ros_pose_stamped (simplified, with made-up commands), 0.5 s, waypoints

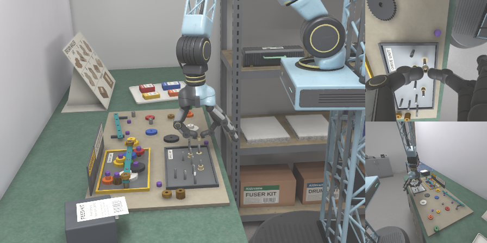R 465 233 73, -4 0 -100, -100 -8 4, 7, tips 0 -17 158, 30 109 169, 0 13 160, -30 110 168. Base. Camera 407 1512 639, 8 -92 -37, -100 -7 -3
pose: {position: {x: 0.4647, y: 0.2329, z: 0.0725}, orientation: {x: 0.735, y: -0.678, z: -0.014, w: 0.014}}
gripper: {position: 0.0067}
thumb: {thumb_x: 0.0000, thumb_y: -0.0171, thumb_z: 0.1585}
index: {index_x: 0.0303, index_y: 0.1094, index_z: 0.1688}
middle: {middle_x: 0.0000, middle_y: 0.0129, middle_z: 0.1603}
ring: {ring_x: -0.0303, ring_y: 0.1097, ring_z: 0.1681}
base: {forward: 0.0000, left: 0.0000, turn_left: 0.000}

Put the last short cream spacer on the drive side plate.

pose: {position: {x: 0.4653, y: 0.2337, z: 0.0579}, orientation: {x: 0.737, y: -0.675, z: -0.014, w: 0.014}}
gripper: {position: 0.0000}
thumb: {thumb_x: 0.0000, thumb_y: -0.0137, thumb_z: 0.1568}
index: {index_x: 0.0303, index_y: 0.1092, index_z: 0.1689}
middle: {middle_x: 0.0000, middle_y: 0.0083, middle_z: 0.1580}
ring: {ring_x: -0.0303, ring_y: 0.1096, ring_z: 0.1677}
base: {forward: 0.0001, left: 0.0000, turn_left: 0.000}
